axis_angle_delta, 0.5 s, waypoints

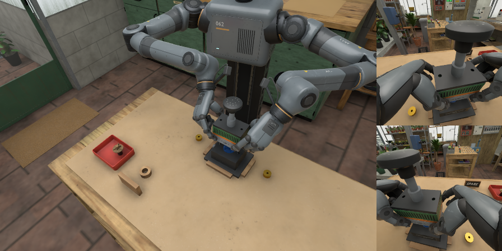R 548 113 992, 11 61 -78, 96 -26 -7, 35, tips 17 11 124, 26 79 125, 6 45 64, -14 43 57. L 562 194 991, -5 -54 -84, -100 1 6, 36, tips 17 -9 124, 26 -77 125, 6 -45 64, -14 -42 57. Base. Camera 1035 326 1575, -58 -39 -72, -48 87 -8

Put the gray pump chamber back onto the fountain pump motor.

right position: -0.1 -0.1 -0.4; rotation: 0.99 0.14 -0.01 0.5; gripper: 2.0; thumb: 0.2 1.8 -0.2; index: -0.2 -1.9 -0.4; middle: 0.0 0.0 0.0; ring: 0.0 0.0 0.0
left position: 0.0 0.0 -0.4; rotation: 0.90 -0.38 0.22 0.9; gripper: 2.1; thumb: 0.2 -2.0 -0.2; index: -0.2 1.7 -0.4; middle: 0.0 0.0 0.0; ring: 0.0 0.1 0.0
base: 0.0 0.0 0.0
